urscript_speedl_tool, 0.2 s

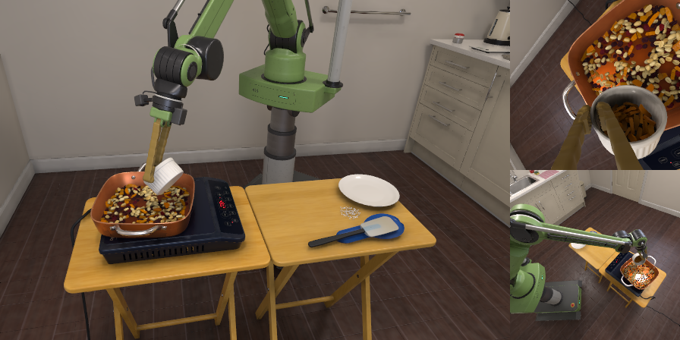R -220 451 753, -22 93 -30, 22 34 91, 6. Camera 667, 3 49 87, 100 -5 0

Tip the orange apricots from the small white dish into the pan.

speedl(in_tool([0.000, 0.000, 0.000, 0.00, 0.00, 0.00]), a=5)
rq_move(255)
